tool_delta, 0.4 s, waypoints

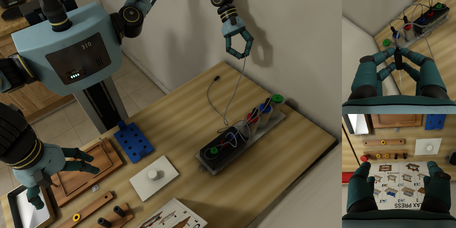R -283 460 165, 0 100 0, 82 0 57, 112, tips 19 -66 131, 19 66 131, -19 66 131, -19 -66 131. L 222 538 654, 31 65 -69, -93 35 -8, 8, tips 19 9 129, 19 -15 130, -19 -12 130, -19 13 130. Base. Camera 776, -7 81 59, 100 9 0

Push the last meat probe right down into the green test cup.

R500500500 L550423554539546457492t500465472i500550445m500550443r500451447 B500500500
